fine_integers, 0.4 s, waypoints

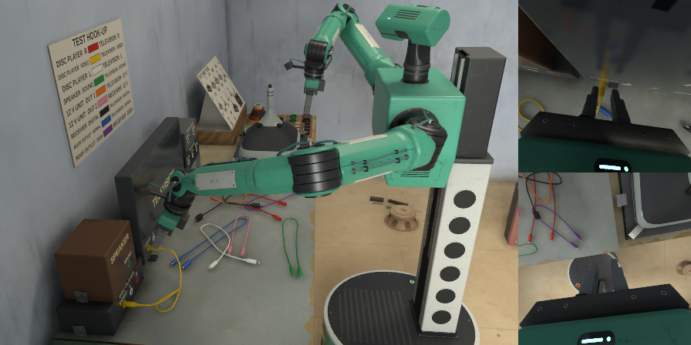R 374 -197 270, 15 0 -99, 0 -100 0, 22. L 764 384 84, 48 0 -88, 0 -100 0, 22. Base. Camera 357 1402 809, 11 -89 -44, -99 -11 -2
37406,-19694,26950,-31309,72,-2288,2222,76369,38437,8367,30380,26,7823,2210,0,0,0

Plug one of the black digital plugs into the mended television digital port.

37343,-19713,26966,-31309,71,-2300,2222,73259,30678,10465,30841,5291,8046,2810,1,-1,-1
